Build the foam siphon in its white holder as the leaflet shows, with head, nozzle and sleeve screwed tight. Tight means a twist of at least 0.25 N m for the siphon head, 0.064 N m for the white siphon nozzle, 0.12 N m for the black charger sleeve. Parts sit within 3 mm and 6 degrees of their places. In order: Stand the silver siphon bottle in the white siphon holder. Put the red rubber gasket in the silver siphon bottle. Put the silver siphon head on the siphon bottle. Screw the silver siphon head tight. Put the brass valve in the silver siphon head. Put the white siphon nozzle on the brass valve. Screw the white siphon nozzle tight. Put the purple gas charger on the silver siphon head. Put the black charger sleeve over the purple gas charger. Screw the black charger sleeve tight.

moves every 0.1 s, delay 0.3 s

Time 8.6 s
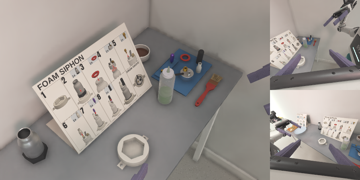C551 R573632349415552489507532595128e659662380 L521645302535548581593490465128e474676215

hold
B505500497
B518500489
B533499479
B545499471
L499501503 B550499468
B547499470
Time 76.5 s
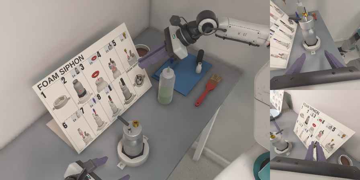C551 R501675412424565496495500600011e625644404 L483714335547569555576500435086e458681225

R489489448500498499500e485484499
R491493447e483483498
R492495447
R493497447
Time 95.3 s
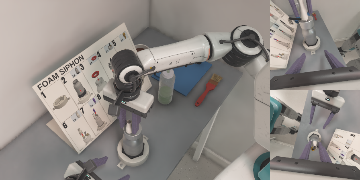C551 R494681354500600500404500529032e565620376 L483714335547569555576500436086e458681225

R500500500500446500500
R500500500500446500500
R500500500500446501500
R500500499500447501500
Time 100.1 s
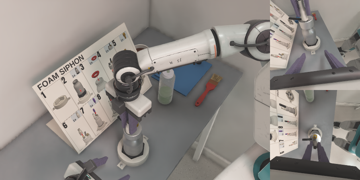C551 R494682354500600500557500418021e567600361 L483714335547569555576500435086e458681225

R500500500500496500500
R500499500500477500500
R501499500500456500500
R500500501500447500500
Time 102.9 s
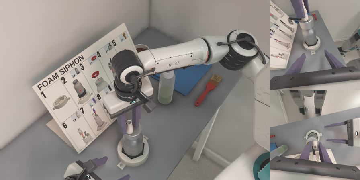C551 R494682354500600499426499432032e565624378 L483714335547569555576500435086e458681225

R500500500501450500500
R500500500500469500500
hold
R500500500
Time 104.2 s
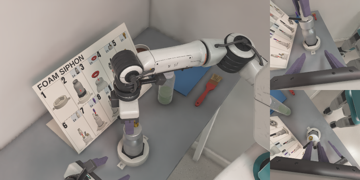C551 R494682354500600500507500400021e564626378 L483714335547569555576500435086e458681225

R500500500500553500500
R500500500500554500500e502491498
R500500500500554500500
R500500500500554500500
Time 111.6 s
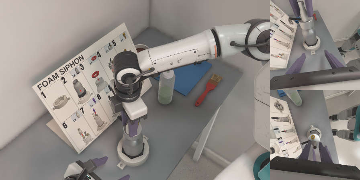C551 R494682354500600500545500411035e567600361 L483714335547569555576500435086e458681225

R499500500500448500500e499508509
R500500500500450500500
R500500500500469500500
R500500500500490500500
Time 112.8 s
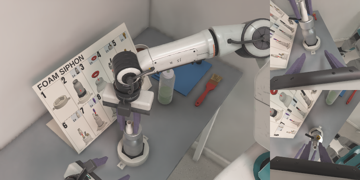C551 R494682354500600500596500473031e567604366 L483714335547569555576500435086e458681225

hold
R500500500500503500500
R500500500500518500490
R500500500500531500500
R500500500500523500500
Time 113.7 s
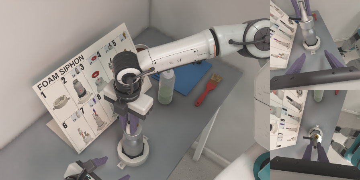C551 R494682354500600500583500445021e567602364 L483714335547569555576500435086e458681225

R500500500500501500515
R500500500500501500511
hold
hold
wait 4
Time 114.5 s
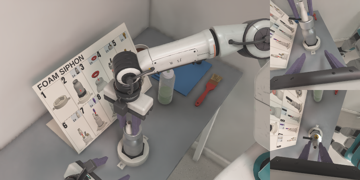C551 R494682354500600500583500444031e567602364 L483714335547569555576500435086e458681225

R500491500
R500481500
R500477500500499500500
R501477502501496502500
R506478510504486507500
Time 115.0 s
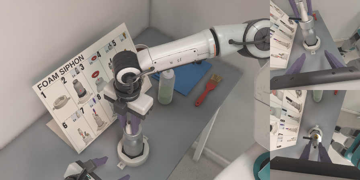C551 R494680354500600500583500444032e568601364 L483714335547569555576500435086e458681225

R513478521506476511500
R521481531507474512500
R527486539507477512500
R530491542506480510500
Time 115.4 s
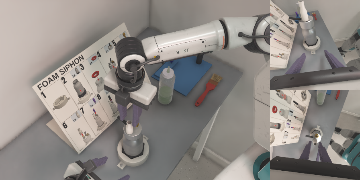C551 R496670357492600503590508458032e578595368 L483714335547569555576500435086e458681225

R530495542506482508500
R530498543506484507500
R530500543506485506500e549514519
R530503543507486506500
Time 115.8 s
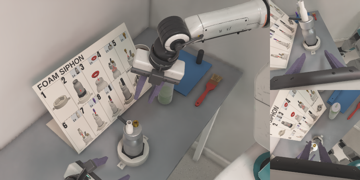C551 R508664375473596508596527493032e603595382 L483714335547569555576500435086e458681225

R530505543507486506500
R529508544507487505500
R528510544507488505500
R527513543508488505500
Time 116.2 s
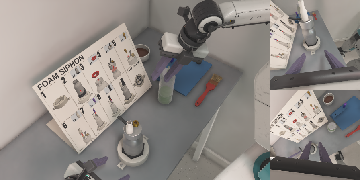C551 R521664394461592509591537518032e625603390 L483714335547569555576500436086e458681225

R527514544509488505500e534528504
R525517544509488505500e530526501
R524520543509489505500
R522522542510489504500
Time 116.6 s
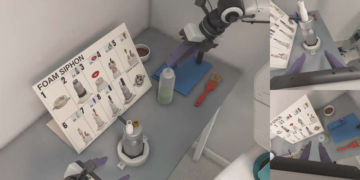C551 R534669413451587511582541540032e642617394 L483714335547569555576500435086e458681225

R520524542511489504500
R517528541513489504500
R514532540514489504500
R510535539515489504500
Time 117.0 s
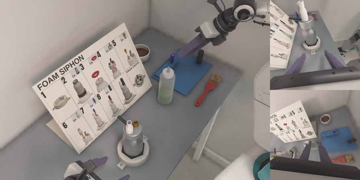C551 R544679433443581513570540559032e652629394 L483714335547569555576500436086e458681225

R505537537517489504500
R499538534520489502500e495516505
R493538530521490501500e489513507
R488531522519493500500
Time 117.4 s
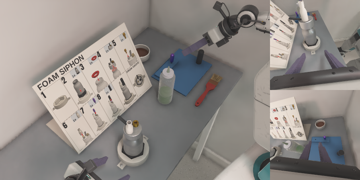C551 R549694450435574519556529578032e654638395 L483714335547569555576500436086e458681225

R487521514516495499500
R491508506510497500500
R497502501
hold
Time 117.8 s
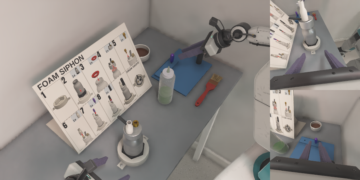C551 R546709462431566530544505590032e649643398 L483714335547569555576500436086e458681225

hold
R495505502
R489510505
R486513506
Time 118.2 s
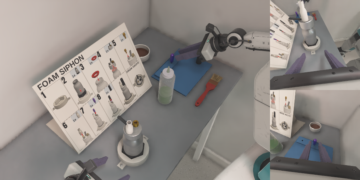C551 R545710463431564533543500591032e649644398 L483714335547569555576500435086e458681225

R486513506
R488511505
R491508504
hold
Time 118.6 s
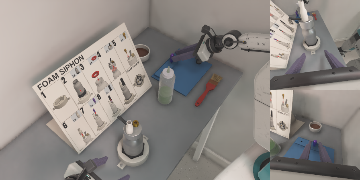C551 R540714465431564533542500591032e642646400 L483714335547569555576500436086e458681225

R499500501
hold
R500500500500500500468
hold
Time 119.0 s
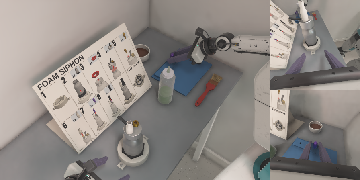C551 R537717466430564533542500591032e640648401 L483714335547569555576500435086e458681225

hold
hold
hold
hold
hold
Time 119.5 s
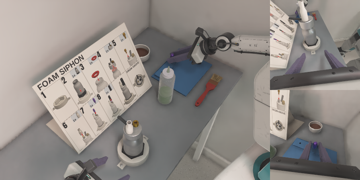C551 R537717466430564533543500591017e640648401 L483714335547569555576500435086e458681225

hold
R500492500
R500483500
R498478499500497500500
R495477495500492499500
R487471487500487500500
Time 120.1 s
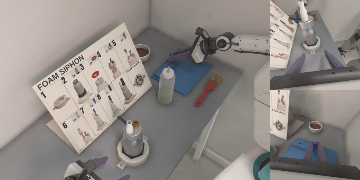C551 R537715467430564533543500590017e640646401 L483714335547569555576500435086e458681225

R479466479500484500500
R474466472500484500500
R472467467500485500500
R472471463500486500500
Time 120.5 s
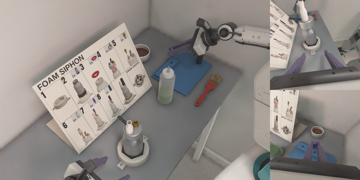C551 R533703462427564523529500596017e639645401 L483714335547569555576500435086e458681225

R473473461499488500500e488488502
R474475459499489500500e489486501
R476477457500489500500e489488501
R478479456500489500500e491490500
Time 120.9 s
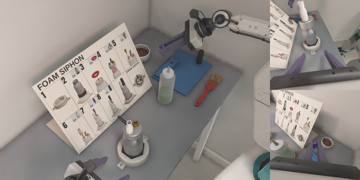C551 R521689447424564506507499600017e634640402 L483714335547569555576500435086e458681225

R479479455500489500500e490490500
R480480453500489501500e490491500
R482482452499490500500
R484484451499490500500
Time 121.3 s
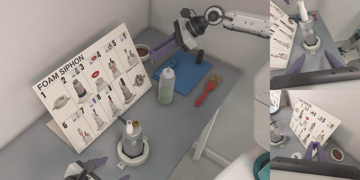C551 R510679428424565493490499600017e630635402 L483714335547569555576500435086e458681225

R485484451500489500500
R487485450500489500500
R489487448500489500500
R491489448500489501500
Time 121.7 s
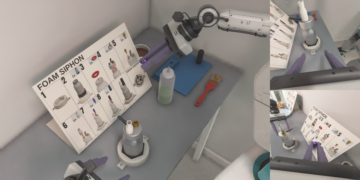C551 R503671406426565481475500597017e625631402 L483714335547569555576500435086e458681225

R492491448499488500500e486491498
R494494446499487500500
R496498447500486500500
R499504456500484500500
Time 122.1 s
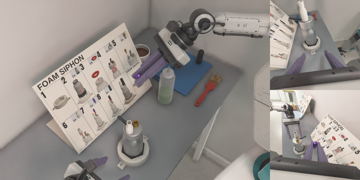C551 R498665383430564469459499591017e619627402 L483714335547569555576500435086e458681225

R501510467499484500500
R501515482499490500500
R500516494500495500500
R500509499
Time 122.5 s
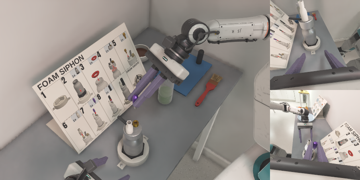C551 R497666362440565454439499579017e611629402 L483714335547569555576500435086e458681225

R500503500
hold
hold
R500502501499500501500
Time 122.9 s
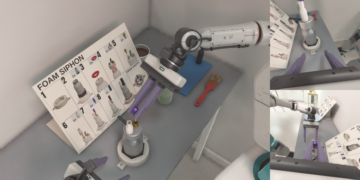C551 R497671359443565449433500575017e609632402 L483714335547569555576500435086e458681225

R500505500
R500506500
R500506500
R500507500
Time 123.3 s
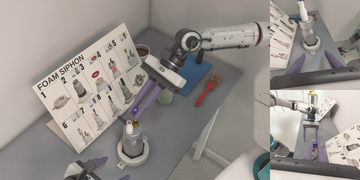C551 R497672359443564449433500575017e610633402 L483714335547569555576500435086e458681225

R501507500
R501507500
R500508500
R500507500
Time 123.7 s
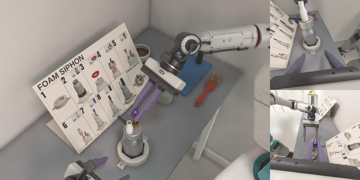C551 R497675359443564449433500575017e610634403 L483714335547569555576500436086e458681225

R500504500
R500502500
hold
hold
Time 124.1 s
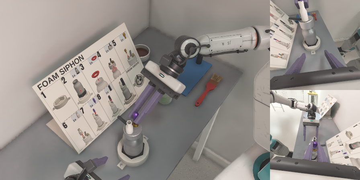C551 R497678359443564449433500575017e610636403 L483714335547569555576500435086e458681225

R500501500500500500515
R500501500500500500508
hold
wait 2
R500499500
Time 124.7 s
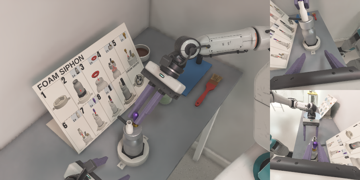C551 R497678359443564449433500575032e610636403 L483714335547569555576500435086e458681225

hold
hold
hold
hold
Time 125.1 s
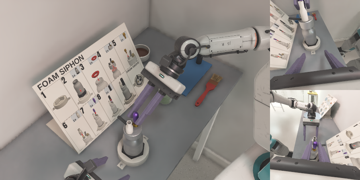C551 R497678359443564449433500575025e610636403 L483714335547569555576500435086e458681225

hold
R505494505
R510488509
R513486511501500499500
R514487513504499497500
R517487519508497493500e504479496
R522487525511496490516
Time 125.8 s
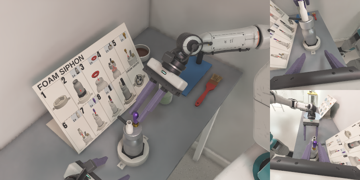C551 R500675361443564449433500575025e614635403 L483714335547569555576500435086e458681225

R526489533513496489500
R529492541514496489500
R530496546513496490500
R530499547511496490500
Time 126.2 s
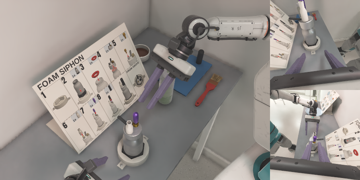C551 R509668371452576456430498571025e615626401 L483714335547569555576500435086e458681225

R530503548510496491500e503492497
R530506548509496492500
R530508547508497493500
R529510547508497494500
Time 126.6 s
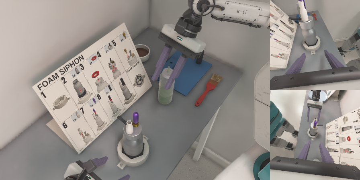C551 R522667391467589468425496566041e617621400 L483714335547569555576500436086e458681225

R529513547507497494500
R529514546507498494500
R528516545506498495500e502502501
R528517544506497495500
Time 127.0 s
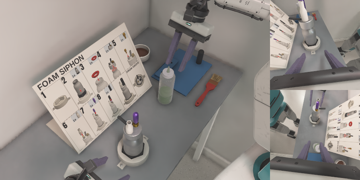C551 R535670412477595478422495562041e619623400 L483714335547569555576500436086e458681225

R528518544506497495500
R527520544506498495500
R527521543505498496500
R526523541505498496500
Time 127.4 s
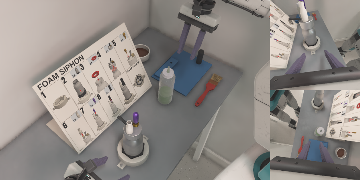C551 R548677432485598485419496558041e619625401 L483714335547569555576500436086e458681225

R526526541505498496500
R525527540505498496500
R523530537505497496500
R521532532505497496500
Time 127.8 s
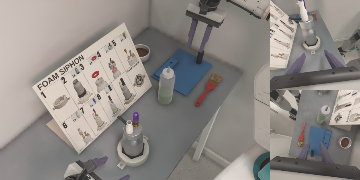C551 R560687451492599492417498555041e616630402 L483714335547569555576500436086e458681225

R514529523505498496500
R508523513504498497500
R503513505
R500504502
